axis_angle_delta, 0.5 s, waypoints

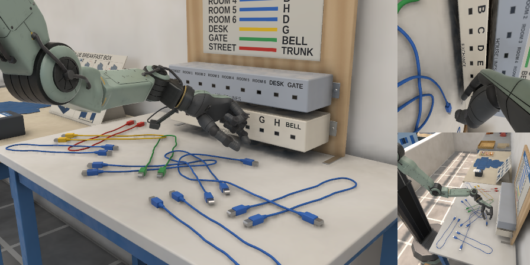R 739 172 55, 31 -70 -64, 94 34 7, 15, tips 19 32 149, 20 80 150, 8 53 90, -13 48 79. Base. Camera 96 -609 366, 53 80 -27, 83 -56 -2

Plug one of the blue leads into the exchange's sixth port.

position: 0.6 -1.9 -3.5; rotation: -0.01 0.01 -1.00 1.9; gripper: 1.5; thumb: 0.1 0.0 0.0; index: 0.0 0.0 0.0; middle: 0.0 0.0 0.0; ring: 0.0 0.0 0.0
base: 0.0 0.0 0.0
